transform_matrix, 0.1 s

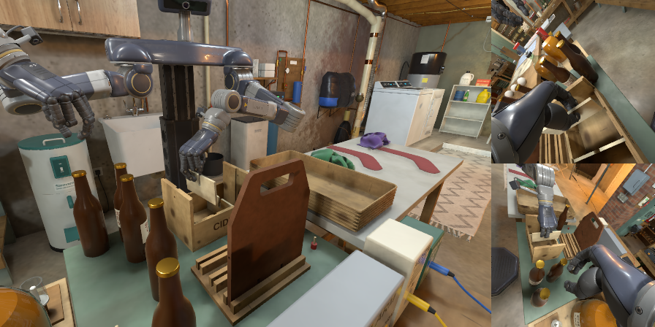R 430 -392 333, -14 10 -98, 57 82 0, 20, tips 15 29 125, 24 65 126, 6 64 125, -10 40 66, -22 39 59. L 409 -131 167, 5 1 -100, -18 98 0, 1, tips 15 -39 124, 23 -55 126, 6 -55 125, -10 -42 56, -22 -42 51. Base. Camera 1034 -359 463, -78 51 -36, 53 85 3
right matrix: -0.807 0.573 -0.142 0.430 0.565 0.819 0.100 -0.392 0.173 0.000 -0.985 0.333; gripper: 0.020; thumb: 0.015 0.029 0.125; index: 0.024 0.065 0.126; middle: 0.006 0.064 0.125; ring: -0.010 0.040 0.066; little: -0.022 0.039 0.059
left matrix: -0.982 -0.184 0.051 0.409 -0.184 0.983 0.009 -0.131 -0.051 0.000 -0.999 0.167; gripper: 0.001; thumb: 0.015 -0.039 0.124; index: 0.023 -0.055 0.126; middle: 0.006 -0.055 0.125; ring: -0.010 -0.042 0.056; little: -0.022 -0.042 0.051
base: 0.000 0.000 0.000

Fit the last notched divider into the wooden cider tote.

right matrix: -0.807 0.573 -0.142 0.430 0.565 0.819 0.100 -0.392 0.174 0.000 -0.985 0.333; thumb: 0.015 0.029 0.124
left matrix: -0.982 -0.180 0.052 0.409 -0.180 0.984 0.011 -0.130 -0.053 0.001 -0.999 0.157; gripper: 0.000; thumb: 0.017 -0.056 0.117; index: 0.022 -0.046 0.122; middle: 0.005 -0.048 0.122; ring: -0.011 -0.042 0.056; little: -0.021 -0.041 0.052
